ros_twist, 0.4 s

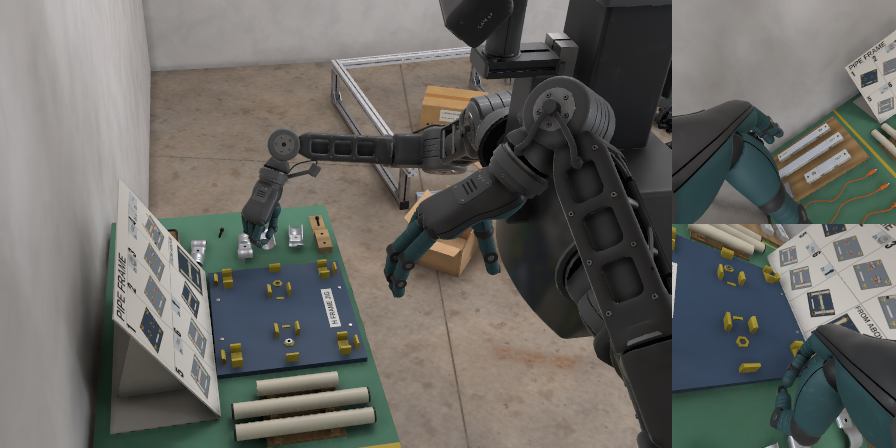R 445 -480 816, 1 -2 -100, 62 78 -1, 1, tips 17 34 106, 18 57 108, 7 43 66, -10 41 59. L 293 246 1296, 0 0 -100, -100 0 0, 96, tips 15 12 123, 21 -106 124, 4 -106 125, -13 -107 122. Base. Camera 544 908 1848, -15 -80 -58, -99 17 2

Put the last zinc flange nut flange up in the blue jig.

right_twist: {linear: {x: -0.021, y: 0.108, z: -0.003}, angular: {x: 0.00, y: -0.03, z: -1.24}}
right_gripper: {position: 0.000}
right_thumb: {thumb_x: 0.000, thumb_y: 0.000, thumb_z: 0.000}
right_index: {index_x: 0.000, index_y: 0.000, index_z: 0.000}
right_middle: {middle_x: 0.000, middle_y: 0.000, middle_z: 0.000}
right_ring: {ring_x: 0.000, ring_y: 0.000, ring_z: 0.000}
left_twist: {linear: {x: 0.000, y: 0.000, z: 0.000}, angular: {x: 0.00, y: 0.00, z: 0.00}}
left_gripper: {position: 0.096}
left_thumb: {thumb_x: 0.000, thumb_y: 0.000, thumb_z: 0.000}
left_index: {index_x: 0.000, index_y: 0.000, index_z: 0.000}
left_middle: {middle_x: 0.000, middle_y: 0.000, middle_z: 0.000}
left_ring: {ring_x: 0.000, ring_y: 0.000, ring_z: 0.000}
cmd_vel: {linear: {x: 0.000, y: 0.000}, angular: {z: 0.000}}
